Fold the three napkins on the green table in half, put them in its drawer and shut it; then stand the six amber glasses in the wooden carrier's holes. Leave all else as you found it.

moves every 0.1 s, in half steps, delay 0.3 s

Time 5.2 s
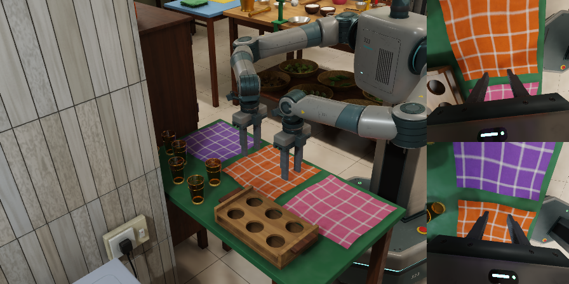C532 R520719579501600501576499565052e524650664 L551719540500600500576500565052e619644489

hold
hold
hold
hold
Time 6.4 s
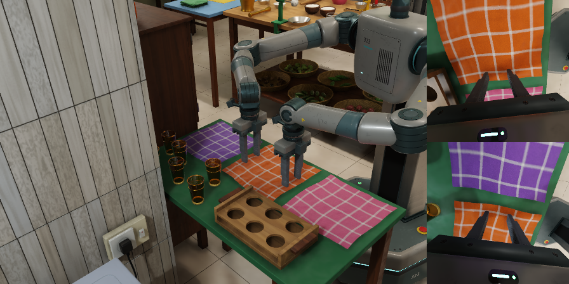C532 R520723579500600500576500565052e524652664 L552723541500600500576500565052e619646489

R502502502 L500502502
R502504502 L500504502
R502508502 L502506502
R500506502500500500494 L502506500500500500494
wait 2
R502502502 L500500502
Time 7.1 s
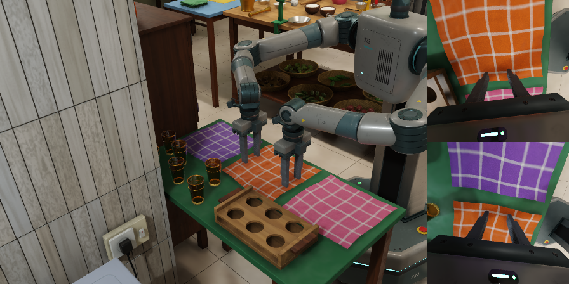C532 R520724579500600500576500565052e524653664 L552724541500600500576500565052e619647489

R502502502498500500494 L500500502500500500494
hold
R500502502 L502500502
R500502502 L502502502
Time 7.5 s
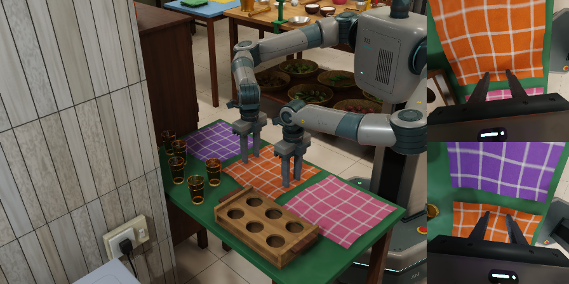C532 R520724579500600500576500565040e524653664 L552724540500600500576500565040e619647490

R502504502500500500494 L502504502500500500494
R502506502 L502506500
R502506502500500500494 L500506500500500500494
R502508502 L500506502
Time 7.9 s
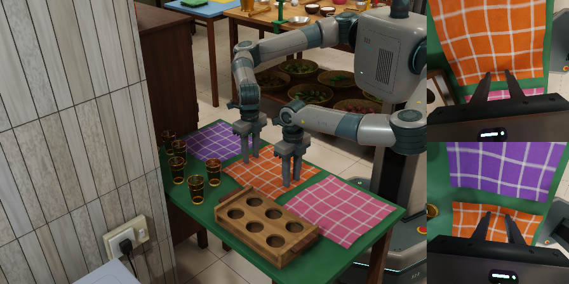C532 R520725579500600500576500565034e524653665 L552725541500600500576500565034e619648490

L500508502
R500506502
L502506502
hold
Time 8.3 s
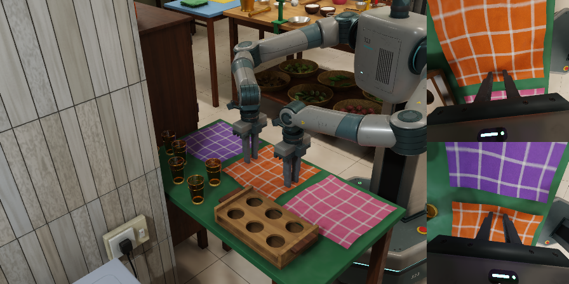C532 R520725579500600500576500565028e524654664 L552725541500600500576500565028e619648490

R500506500500502500492 L502504502500500500492
hold
hold
R500504502500500500500
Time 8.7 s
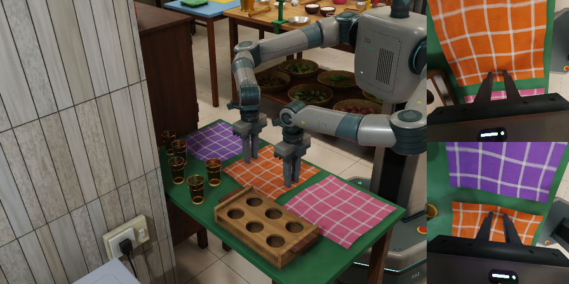C532 R520725579500600500576500565028e524654664 L552725541500600500576500565021e619648490

hold
hold
hold
R502506502
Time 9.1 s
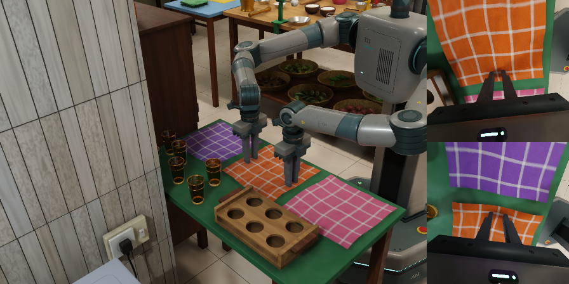C532 R520725579500600500576500565021e524654664 L552725541500600500576500565021e619648490

R502504502500500500494 L500504502500500500494
hold
hold
R502506502
R502506502500500500492 L502504502500500500492
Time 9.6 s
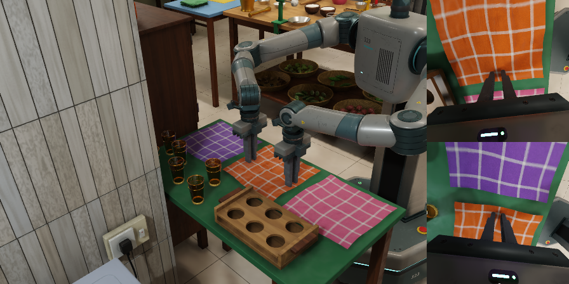C532 R520725579500600500576500565015e524653664 L552725541500600500576500565015e619648490

R502504502500500500492 L502504502500500500492
R502504502500500500504 L502504500500500500504
hold
R502506502500500500495 L502504500500500500495
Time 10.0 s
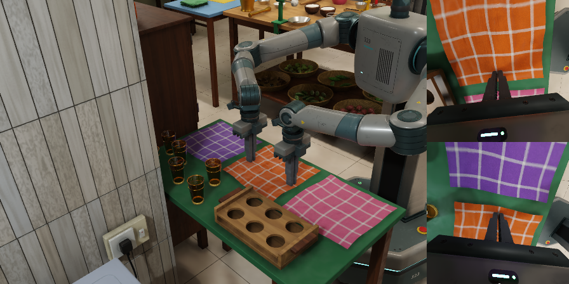C532 R520725579500600500576500565005e524653664 L552725541500600500576500565005e619648490

hold
R500504502
hold
hold
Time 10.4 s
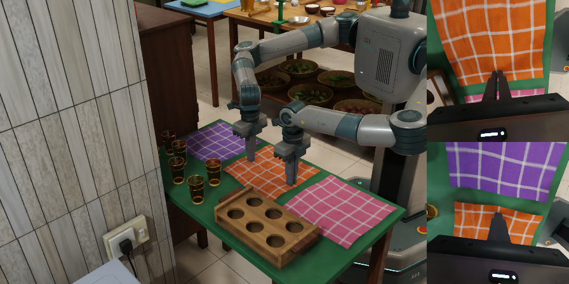C532 R520725579500600500576500565000e524653664 L552725541500600500576500565000e619648490

hold
R502506502
hold
hold
R502504502 L502506502
hold
L502504502
R502506502
hold
hold
R502504502
hold
hold
hold
R502506502
hold
hold
R502504502
hold
L502506502
R502506502
L502504502
hold
R502504502
hold
hold
R502506502
hold
hold
R502504502
hold
L502506502
R502506502
L502504502
hold
R502504502
hold
hold
R502506502
hold
hold
R502504502
hold
L502506502
R502506502
L502504502
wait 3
R500498502 L500498502
R501492504500498498540 L500492502502500500540
R501488504500498498540 L500488502502500500540
R501486504500500498540 L500486502502500502540
R500488502500500500540 L502488502500500502540
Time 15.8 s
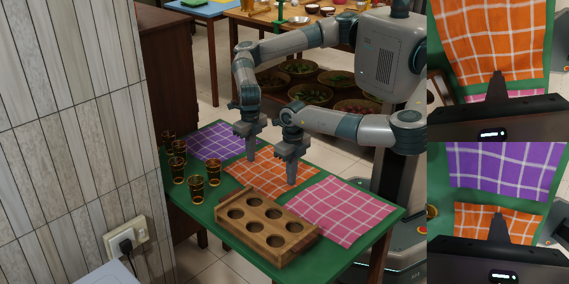C532 R520725579500600500576500565000e524653664 L552725541500600500576500565000e619648490

R502492502500500500540 L502492502500500500540
L500496502500500500520
L500498502
hold
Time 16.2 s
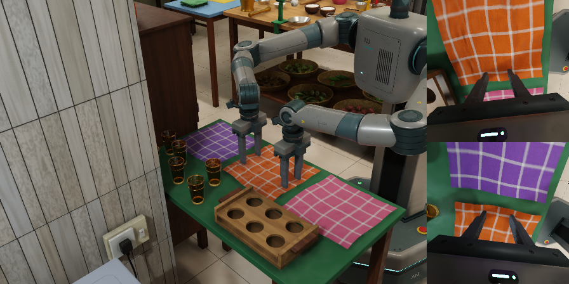C532 R520724580500600500576500565090e524653664 L552724541500600501576500565080e619647489

R500500500500500500520 L502498502500500500520
R500502500 L502502502
R500506502 L502504502
R502508502 L500508502
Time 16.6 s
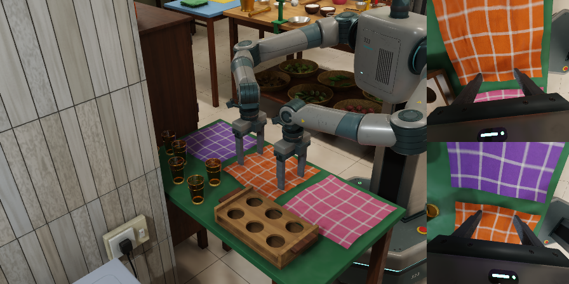C532 R520724580501600500576499565110e524652664 L551724541500600501576500565110e619647489

R502508502 L500508502
R502506502 L500506502
hold
hold
